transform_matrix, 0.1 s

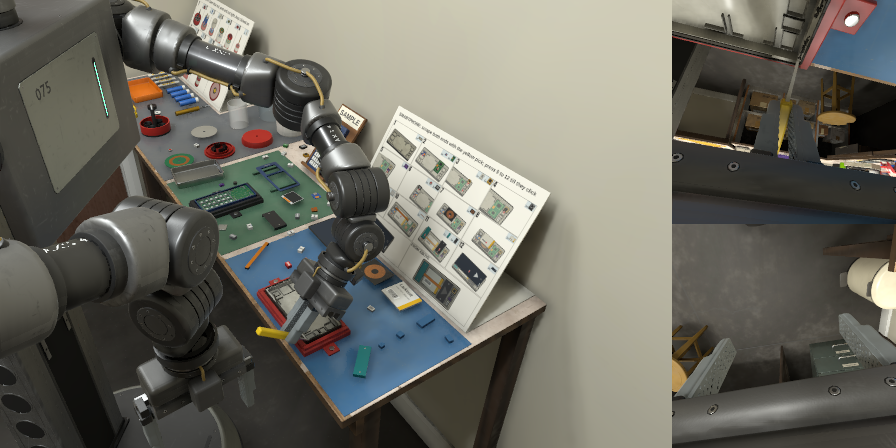R 400 -329 179, 0 0 -100, 73 68 0, 110. L 455 -68 62, -50 -42 -76, 64 -77 -1, 11. Base. Camera 613 -728 797, -10 80 -60, 99 12 0
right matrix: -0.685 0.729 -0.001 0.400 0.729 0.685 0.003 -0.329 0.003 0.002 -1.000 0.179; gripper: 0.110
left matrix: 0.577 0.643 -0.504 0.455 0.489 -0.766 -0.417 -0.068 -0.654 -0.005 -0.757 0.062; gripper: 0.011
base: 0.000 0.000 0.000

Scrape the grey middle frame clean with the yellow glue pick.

left matrix: 0.579 0.642 -0.502 0.467 0.490 -0.766 -0.416 -0.058 -0.652 -0.005 -0.759 0.059; gripper: 0.000
